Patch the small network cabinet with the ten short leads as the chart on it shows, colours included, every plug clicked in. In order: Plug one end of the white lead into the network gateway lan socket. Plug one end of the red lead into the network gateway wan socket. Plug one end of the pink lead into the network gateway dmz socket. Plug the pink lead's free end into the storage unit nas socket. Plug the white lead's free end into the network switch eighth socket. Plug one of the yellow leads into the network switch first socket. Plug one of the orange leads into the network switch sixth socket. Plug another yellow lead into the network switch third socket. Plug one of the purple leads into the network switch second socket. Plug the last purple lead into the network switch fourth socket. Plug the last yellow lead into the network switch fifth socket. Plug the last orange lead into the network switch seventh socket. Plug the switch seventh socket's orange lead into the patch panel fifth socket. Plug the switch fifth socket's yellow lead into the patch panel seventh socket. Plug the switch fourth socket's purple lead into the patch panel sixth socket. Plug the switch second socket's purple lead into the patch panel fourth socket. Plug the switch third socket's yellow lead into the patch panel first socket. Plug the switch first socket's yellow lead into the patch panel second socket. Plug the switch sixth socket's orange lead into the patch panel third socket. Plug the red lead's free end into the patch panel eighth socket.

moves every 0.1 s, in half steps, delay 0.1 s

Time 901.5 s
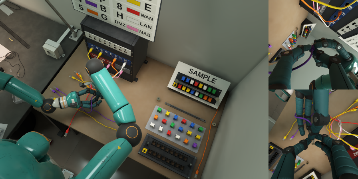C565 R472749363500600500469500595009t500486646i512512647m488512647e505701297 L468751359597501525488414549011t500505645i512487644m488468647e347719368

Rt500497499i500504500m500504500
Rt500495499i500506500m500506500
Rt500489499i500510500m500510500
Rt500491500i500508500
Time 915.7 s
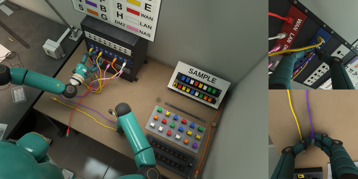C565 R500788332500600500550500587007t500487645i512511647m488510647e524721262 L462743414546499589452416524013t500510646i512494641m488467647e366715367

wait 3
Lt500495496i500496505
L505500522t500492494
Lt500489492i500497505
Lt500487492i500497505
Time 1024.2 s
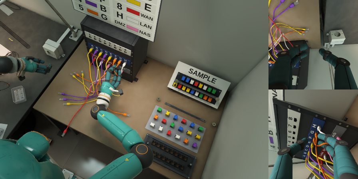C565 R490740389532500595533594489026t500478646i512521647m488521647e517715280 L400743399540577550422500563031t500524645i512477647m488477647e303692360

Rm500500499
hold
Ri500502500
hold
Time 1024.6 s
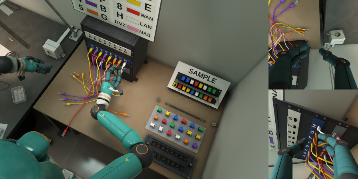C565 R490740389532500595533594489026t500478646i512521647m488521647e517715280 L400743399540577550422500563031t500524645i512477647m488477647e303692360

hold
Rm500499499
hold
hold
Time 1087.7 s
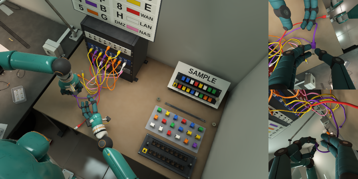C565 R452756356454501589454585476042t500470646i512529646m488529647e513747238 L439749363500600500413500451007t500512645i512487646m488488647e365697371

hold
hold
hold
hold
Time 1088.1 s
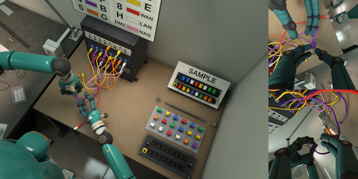C565 R451756357452501588454585474042t500470646i512529646m488529647e511749238 L439749363500600500413500451007t500512645i512487646m488488647e365697371

hold
R484490495499496498500t500505500i500496500m500495500
R468480490498492496500
R462478488497490495500t500505500i500496500m500495500
R462482493497490495500t500504499m500497499 Lm500508497
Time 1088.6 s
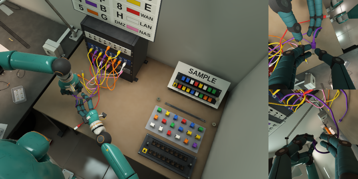C565 R446753356448502586456585471034t500474646i512526646m488525647e518740244 L439749363500600500413500451007t500512645i512488646m488488647e365697371

R467488510498494496500t500513496i500491498m500490497
R474496523t500503499i500498500m500497499
R484500517499498498500t500497501m500502501
hold
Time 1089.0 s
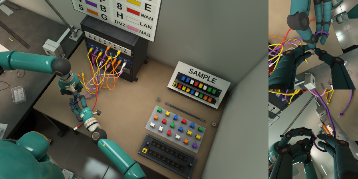C565 R440751358446504584459586469020t500482643i512520645m488518645e519736252 L439749363500600500413500451007t500512645i512488646m488488647e365697371

Rm500505502
R500500500m500504501
hold
hold
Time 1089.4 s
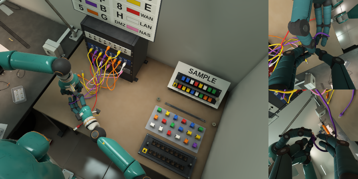C565 R440751358445505583460586469030t500476645i512522646m488523647e519735253 L439749363500600500413500451007t500512645i512488646m488488647e365697371

Rm500501500
hold
hold
Rm500499500
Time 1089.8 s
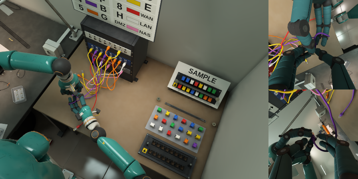C565 R440751358445505583460586469030t500476645i512522646m488524647e519735254 L439749363500600500413500451007t500512645i512488646m488488647e365697371

hold
hold
hold
hold
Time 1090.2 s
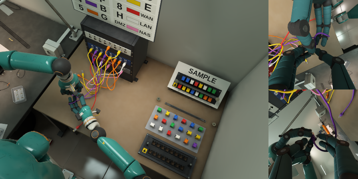C565 R440751358445505583460586469030t500476645i512522646m488523647e519735254 L439749363500600500413500451007t500512645i512488646m488488647e365697371

hold
Li500505498m500509496
Rm500500499
hold
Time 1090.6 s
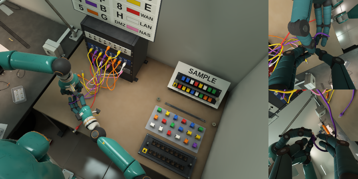C565 R440751358445505583460586469030t500476645i512522646m488523647e519735254 L439749363500600500413500451007t500512645i512488646m488489646e365697371

hold
Rm500501500
Rt500505500i500494500m500507500
Rt500521497i500480494m500510501
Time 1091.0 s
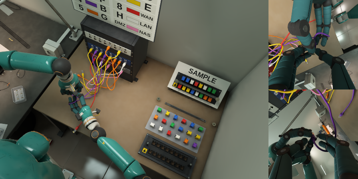C565 R440751358445505583460586469029t500477645i512521646m488524646e519735254 L439749363500600500413500451007t500512645i512488646m488489646e365697371

Rt500521496i500478491
Ri500479490
Rt500511497i500480489
Rt500517494i500480489
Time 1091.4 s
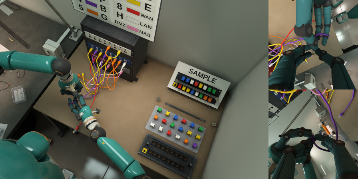C565 R440751358445505583460586469012t500491644i512510643m488530647e519735254 L439749363500600500413500451007t500513645i512488646m488489646e365697371

hold
hold
Ri500479488
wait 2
Lt500494498i500502499m500505498
Lt500499500i500501500m500501500
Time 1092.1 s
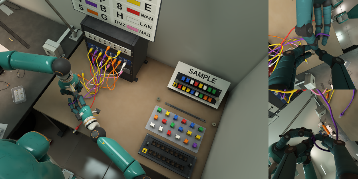C565 R440751358445505583460586469011t500493645i512511643m488531647e519735253 L439749363500600500413500451007t500513645i512489646m488489646e365698371

Lt500501500i500499500m500499500
Lt500502500i500497500m500498500
Lt500503499i500496500m500496499
Lt500506499i500493500m500494499
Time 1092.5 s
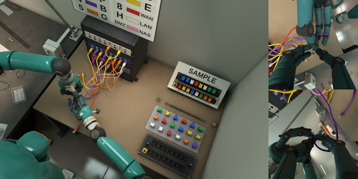C565 R440751358445505583460586469011t500493645i512511643m488531647e519735254 L439749363500600500413500451012t500515646i512486646m488486646e365697371

Lt500509499i500491500m500491500
Lt500507500
Li500495501m500495501
hold
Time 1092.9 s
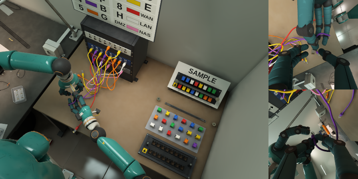C565 R440751358445505583460586469011t500493645i512512643m488531647e519735254 L439749363500600500413500451028t500524645i512478646m488478646e365697371

L500488500
L498456501t500501500i500499500m500499500
R500500500 L485438506500490500500
L452458516500466500500
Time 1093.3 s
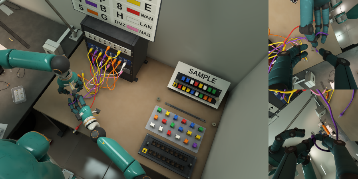C565 R440751358445505583460586469011t500493645i512512643m488531647e519735254 L437741364500600500414500449031t500524645i512477647m488477647e364693372

R507492501498504501500 L424492526500446500500
R524470503496514502500 L416518533500438500500
R542446507494524501500 L425538534500438500500
R557434509491532500500 L441560533500438500500
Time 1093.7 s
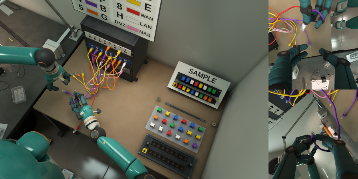C565 R445744359454506588456585471011t500493645i512512643m488531647e524725256 L421743370500600500444500417031t500525645i512476647m488476647e347695373

R563428508488536499500 L451576535500438500500e445528495
R565426507488536499500 L453580536500438500500
R563426508489536501500 L455578535500438500500
R564426510489536501500 L457582534500438500500
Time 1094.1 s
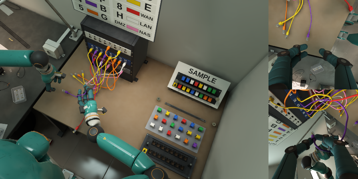C565 R459728361479514597449583477011t500493645i512511643m488532647e529705259 L410760378500600499488499401031t500525645i512476647m488476647e336702371

R560432520489536501500 L466580529503444501500
R556448543489538501500e490444546 L481578515503458501500
R548470565489536501500e479464563 L495562503502474499500
R541490582491530500500e471484569 L500532500500488500500
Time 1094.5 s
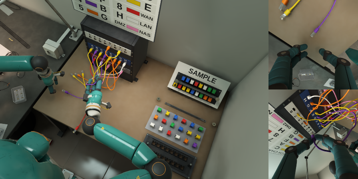C565 R472717369505521598443581485011t500493645i512511643m488532647e528694267 L405777382500600499521499402031t500525645i512476647m488476647e332711369

R538496591495522498500
R538506593 L500502500
R535504588
R530502575
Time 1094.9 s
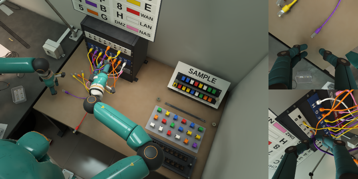C565 R480717387515524596442581489012t500493645i512511643m488532647e523693277 L406778382500600499522499403031t500525645i512476647m488476647e332711369

R523502558
R517502541
R511500526
R506500512
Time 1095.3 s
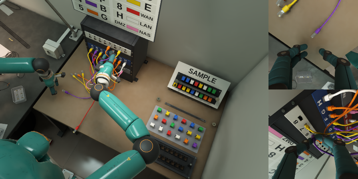C565 R485718399515524596442581489012t500493645i512511643m488533647e520694282 L406778382500600499522499402031t500525645i512476647m488476647e332711369

hold
hold
hold
hold
R504498507499496503500 L514506506500512500500t500498500i500503500m500503500
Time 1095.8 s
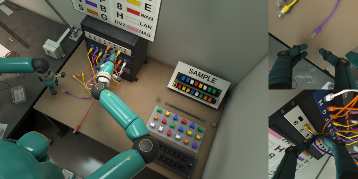C565 R485718399515524596442581489012t500493645i512511643m488534647e519694283 L406778382500600499522499402031t500525645i512476647m488476647e332711369

R506498512500490504500 L529512512500524500500t500496500i500505500m500505500
R506498512500492504500 L533520512500526500500t500496500i500505500m500505500
R507498510 L527528508500522500500t500496500i500504500m500504500
R506494508 L516536505500514500500i500502499m500503499
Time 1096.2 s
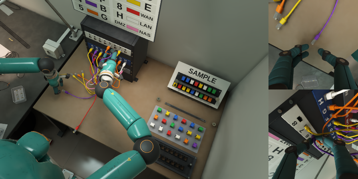C565 R486718401509525596440579485014t500493645i512511643m488536647e520693282 L412782384500600499505499400022t500520645i512481647m488481647e339713370

R508492503 L505540502i500501500m500501500
R510492502 L500534500t500498499i500503499m500503499
R510492502504502498500 L500524500t500501500i500499500m500499500
R505496504512508496500 L500512500t500497499i500502499m500502499
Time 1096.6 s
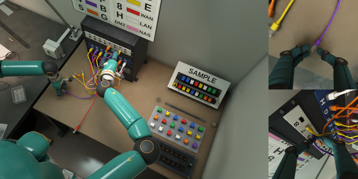C565 R487717401509525596441579485015t500493645i512512643m488539647e520692281 L413789385500600500503500400018t500519645i512483646m488483646e341717369

R498502505518516495500 Lt500500501i500499501m500499501
R496506509524522494500 L500504500t500499500i500500501m500501500
R495508512528524492500 Lt500496499i500503499m500504499
R494510514527526491500e463556533 Lt500492497i500506498m500506498
